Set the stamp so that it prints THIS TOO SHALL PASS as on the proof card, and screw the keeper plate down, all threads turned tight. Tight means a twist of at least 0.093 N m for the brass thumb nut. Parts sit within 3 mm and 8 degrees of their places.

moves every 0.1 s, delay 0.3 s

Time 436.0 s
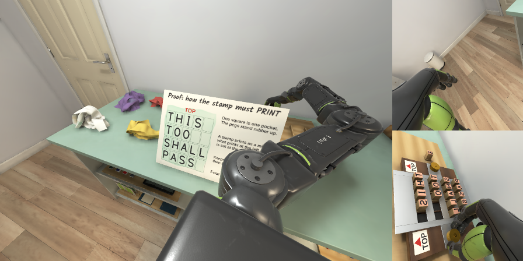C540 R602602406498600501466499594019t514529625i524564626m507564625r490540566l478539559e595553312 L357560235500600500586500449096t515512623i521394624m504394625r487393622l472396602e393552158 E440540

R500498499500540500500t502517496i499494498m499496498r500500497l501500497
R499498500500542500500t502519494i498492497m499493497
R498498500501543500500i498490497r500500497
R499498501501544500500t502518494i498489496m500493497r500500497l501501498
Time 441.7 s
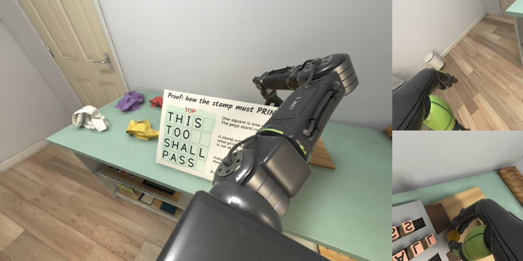C540 R602602406498600501599502515016t514531624i525561626m506562625r491541557l479541551e577527329 L357560234500600500586500449096t515512623i521394624m504394625r487393622l472396602e393552158 E440540

R499497499501497500500t500499500i500501500m501501500r501499501l500499501
R499496499501491500500t500497500i500502500m501503500
R499496499500482500500t500495500i500504500m500504500
R500496499500473500500t500492500i500510500m500508500r500499502l500500502
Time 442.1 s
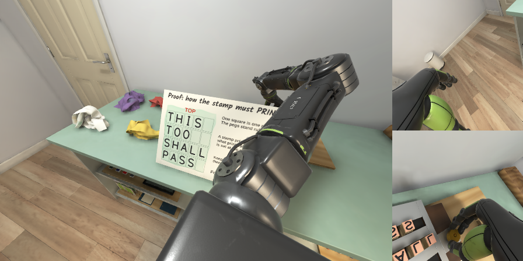C540 R602602406498600501599502516016t514531624i525561626m506563625r490542557l478541551e577527329 L357560234500600500586500449096t515512623i521394624m504394625r487393622l472396602e393552158 E440540

R500498499500465500500t501495500i499508499m500506500r499500504l500500503
R500499499500460500500i499504499m500503500r499499504
R499499499500459501500r499501505l501499505
R499499499500460501500r500500504
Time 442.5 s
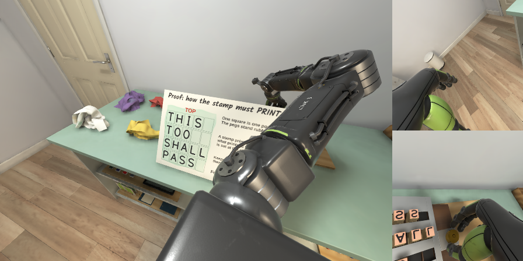C540 R602601406498600501588501547030t514524624i525569626m506569625r491540558l478540553e581524324 L357560235500600500586500449096t515512623i521394624m504394625r487393622l472396602e393552158 E440540

R500499499501462500500r500501503l501499504
R500499500501463499500r500500502
R499499500500464499500
R498499499500464500500
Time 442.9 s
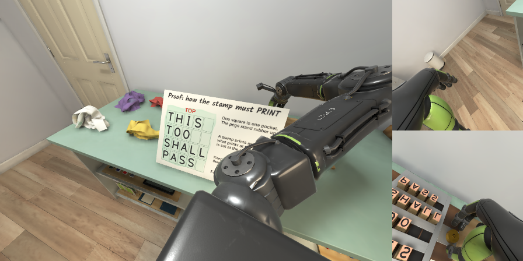C540 R602601406497600500545501589033t515523624i524571625m506571625r490540564l479539558e589528313 L357560235500600500586500449096t515512623i521394624m504394625r487393622l472396602e393552159 E440540

R498500499500464500500
R499501499500466499500
R499501500500472499500
R499501499500479500500
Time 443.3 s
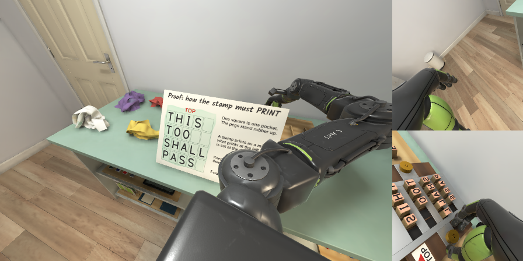C540 R602601406497600501492499600033t515523624i524571625m506570625r490540566l479539559e596544308 L357560235500600500586500449096t515512623i521394624m504394625r487393622l472396602e393552159 E440540

R499500499500488500500
hold
R499498499
hold
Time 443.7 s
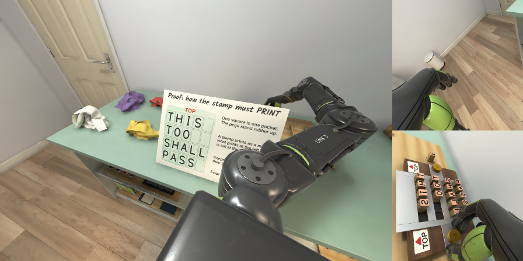C540 R602602406497600501456498590033t515523624i524571625m506570625r490540566l479539559e593554315 L357560235500600500586500449096t515512623i521394624m504394625r487393622l472396602e393552158 E440540

Rt500505500i500496500m500495500
R499499500500502499500
R499499500500505499500t500505500i500496500m500495500
R500499500500509500500t500504500i500496500m500495500
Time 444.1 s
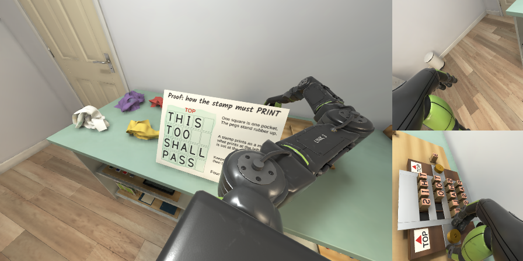C540 R602602406497600501454498589032t515523624i524570625m506570625r490540566l479539559e593555316 L357560235500600500586500449096t515512623i521394624m504394625r487393622l472396602e393552158 E440540

R500498499500513500500t500504500i500496500m500495500
R499498499500520500500t500501500i500496500m500495500
R499499499500527500500t500499500i499496500m500500499
R499499499500534499500t501504499i499499500m500498499
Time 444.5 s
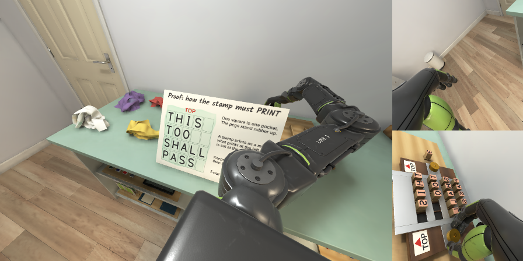C540 R603602406498600500464499593021t515529624i524565625m506564625r490540566l479539559e594554314 L357560235500600500586500449096t515512623i521394624m504394625r487393622l472396602e393552158 E440540

R499498499500540499500t501511498i499497499m500495498r500500498l500500498
R499498499500543500500t502517495i499494498m499491497r500500497
R499498500501543501500t501516495i498491497m499490496l501500497
R499498501501544500500t501516495i498490497m499490496r500500497
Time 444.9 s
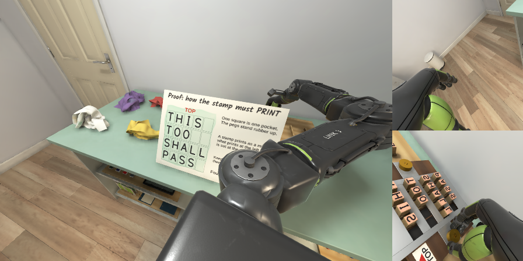C540 R602602406498600500508500600019t515529624i524563626m506564625r490540566l479539559e596545308 L357560235500600500586500449096t515512623i521394624m504394625r487393622l472396602e393552158 E440540

R499497501500546500500r500500497l501501497
R500497500500545500500
R500497500501542500500t501517495r500500497l500500498
R500497499501536500500l500500498
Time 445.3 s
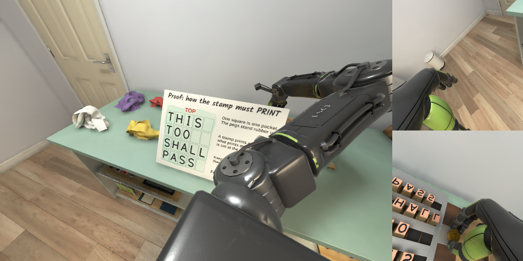C540 R602602406498600500567501574016t515531624i524562625m505562625r490540562l479539556e588526315 L357560235500600500586500449096t515512623i521394624m504394625r487393622l472396602e393552158 E440540

R499498499500528500500r500501497l500500498
R499498499500516500500t502516495i499492498l500501498
R499497499500506500500t502514496i499493498m501493497r500501498
Rt501512497i499495498m501494498r500501499l500501499
